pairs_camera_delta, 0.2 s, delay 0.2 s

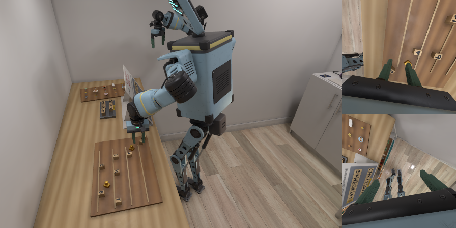R -98 -533 1676, -2 83 56, 59 -44 68, 110. L -171 142 1156, -3 83 55, -98 9 -19, 36. Base. Camera 849, 2 -83 -56

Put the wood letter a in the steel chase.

R: position x=+0 y=+0 z=+0 | L: position x=+0 y=+0 z=+0 | base forward=+38 left=-58 turn_left=+0.3
